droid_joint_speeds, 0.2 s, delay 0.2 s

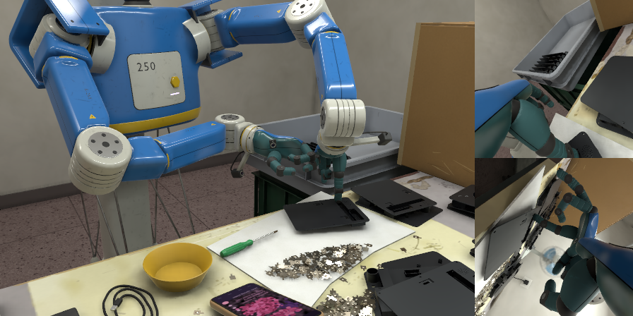R joints 51 23 -77 110 -33 -90 11, 563 25 857, 83 -53 -18, 56 82 14, 5, tips 18 32 107, 18 62 108, 6 43 74. L joints 97 27 -117 66 -59 97 9, 554 153 784, 1 10 -99, 79 -61 -5, 51, tips 15 1 125, 15 -95 125, 6 -35 76. Torso joints 503. Base. Camera 1022 -606 1155, -67 66 -33, 70 71 0

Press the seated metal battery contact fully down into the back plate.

[0.00, 0.00, 0.00, 0.00, 0.00, 0.00, 0.00, 0.95, 0.000, 0.000, 0.000, 0.000, 0.000, 0.000, 0.000, 0.000, 0.000, 0.00, 0.00, 0.00, 0.00, 0.00, 0.00, 0.00, 0.47, 0.000, 0.000, 0.000, 0.000, 0.000, 0.000, 0.000, 0.000, 0.000, 0.000, 0.000, 0.000, 0.00]
